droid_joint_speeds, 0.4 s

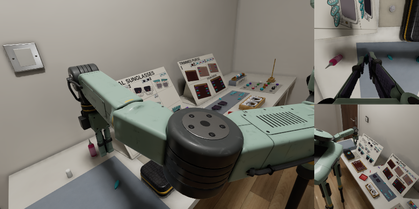R joints -28 96 80 75 87 101 89, 823 -104 80, 1 0 -100, -69 72 0, 10. Torso joints 595. Base. Camera 595 309 401, 8 -92 -39, -99 -4 -10

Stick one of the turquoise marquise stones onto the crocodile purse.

[-0.21, 0.13, -0.03, 0.87, -0.28, -0.08, -0.70, 0.93, -0.001, 0.000, 0.000, 0.000]
